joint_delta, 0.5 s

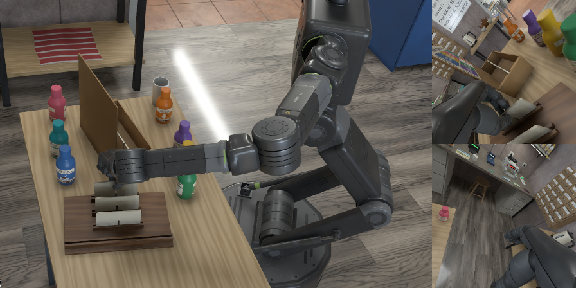R joints 118 19 -79 86 -102 96 -115, 517 -31 382, 0 0 -100, 100 0 0, 96, tips 15 -12 123, 21 106 124, 4 106 125, -13 107 122, -28 104 102. L joints 104 76 -120 71 145 -60 -99, 467 484 64, 19 -2 -98, -34 94 -9, 0, tips 15 -40 124, 24 -53 125, 6 -54 125, -10 -41 61, -21 -41 55. Torso joints 274. Base. Camera 238 1414 1117, 1 -73 -68, -98 -14 14

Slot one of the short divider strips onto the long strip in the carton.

R500501500501500500501500 L602589540649367471676500t502489497i498507497m500504498r500499496l500500496 B500500500
